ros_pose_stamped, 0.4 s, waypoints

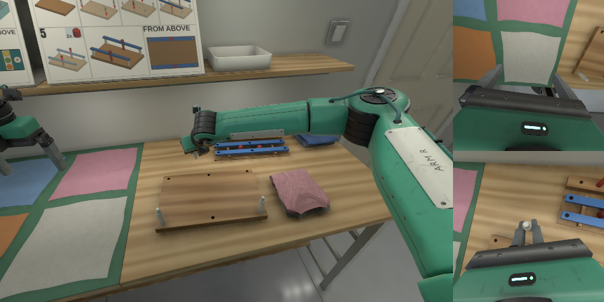R 713 41 99, 58 24 -78, 39 -92 0, 15. L 528 403 220, 0 0 -100, 1 -100 0, 110. Base. Head -7 38. Camera 141 -8 531, 78 -9 -61, -12 -99 0
right_pose: {position: {x: 0.7128, y: 0.0406, z: 0.0994}, orientation: {x: -0.925, y: -0.189, z: -0.324, w: 0.064}}
right_gripper: {position: 0.0146}
left_pose: {position: {x: 0.5284, y: 0.4035, z: 0.2202}, orientation: {x: 1.000, y: 0.003, z: 0.001, w: 0.002}}
left_gripper: {position: 0.1100}
base: {forward: 0.0000, left: 0.0000, turn_left: 0.000}
head: {pan: -0.118, tilt: 0.658}

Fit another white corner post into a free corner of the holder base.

right_pose: {position: {x: 0.6729, y: 0.1138, z: 0.0935}, orientation: {x: -0.914, y: -0.236, z: -0.321, w: 0.083}}
right_gripper: {position: 0.0005}
left_pose: {position: {x: 0.5284, y: 0.4034, z: 0.2204}, orientation: {x: 1.000, y: 0.003, z: 0.001, w: 0.002}}
